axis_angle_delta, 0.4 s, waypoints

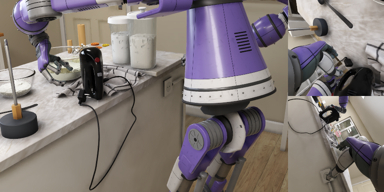R 333 -224 906, 64 16 -75, 30 85 43, 96, tips 15 -12 123, 21 106 124, 4 106 125, -13 107 122. L 360 358 970, -29 -73 -62, 56 -66 51, 56, tips 15 -11 125, 24 -82 126, 6 -82 126, -10 -40 66. Base. Camera -821 746 1346, 80 -49 -36, -53 -85 -2

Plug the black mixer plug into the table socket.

right position: 0.0 0.0 0.0; gripper: 9.6; middle: 0.0 0.1 0.0; ring: 0.0 0.0 0.0
left position: -0.8 -1.2 -3.2; rotation: 0.80 -0.42 0.44 0.1; gripper: 4.5; thumb: 0.0 -1.0 -0.1; index: 0.0 0.6 -0.1; middle: 0.0 0.5 -0.1; ring: 0.0 0.0 -0.1
base: 0.0 0.0 0.0
